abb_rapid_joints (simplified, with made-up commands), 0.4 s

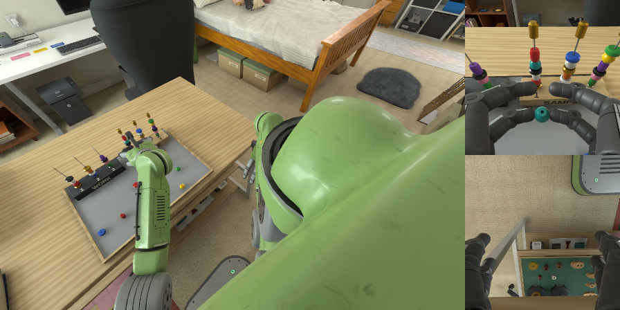R joints 51 -34 67 80 117 151 -23, 286 -449 -5, 0 0 -100, 1 100 0, 126, tips 18 -74 147, 18 74 147, -18 74 147, -18 -74 147. L joints -42 11 34 67 123 74 -71, 648 -137 108, 86 -7 -50, -8 -100 0, 12, tips 18 14 130, 18 -14 131, -18 -16 131, -18 16 132. Torso joints 630. Base. Camera 82 -56 668, 40 -44 -81, -74 -68 0
T_ROB_R: MoveAbsJ [50.8,-33.6,67.5,80.0,117.2,151.2,-23.1], v10, fine, tool0;
T_ROB_R: g_MoveTo 126.1;
T_ROB_R: Set_thumb [18.4,-73.8,146.7];
T_ROB_R: Set_index [18.4,73.7,146.7];
T_ROB_R: Set_middle [-18.4,73.7,146.7];
T_ROB_R: Set_ring [-18.4,-73.7,146.7];
T_ROB_L: MoveAbsJ [-42.1,10.6,34.1,66.9,122.8,74.5,-71.4], v10, fine, tool0;
T_ROB_L: g_MoveTo 12.3;
T_ROB_L: Set_thumb [18.4,14.1,130.2];
T_ROB_L: Set_index [18.4,-14.2,130.5];
T_ROB_L: Set_middle [-18.4,-16.2,131.2];
T_ROB_L: Set_ring [-18.4,16.1,131.7];
Set_torso [630.1];
Set_base [0.0,0.0,0.0];

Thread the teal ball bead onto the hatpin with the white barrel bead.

T_ROB_R: MoveAbsJ [50.8,-34.4,69.1,79.0,117.6,150.7,-22.7], v20, fine, tool0;
T_ROB_L: MoveAbsJ [-33.3,4.5,40.2,76.7,128.8,80.6,-85.2], v300, fine, tool0;
T_ROB_L: g_MoveTo 12.5;
T_ROB_L: Set_thumb [18.4,14.0,130.2];
T_ROB_L: Set_index [18.4,-14.5,130.7];
T_ROB_L: Set_middle [-18.4,-12.1,130.2];
T_ROB_L: Set_ring [-18.4,12.2,130.2];
Set_torso [627.9];
Set_base [-0.1,0.1,0.0];
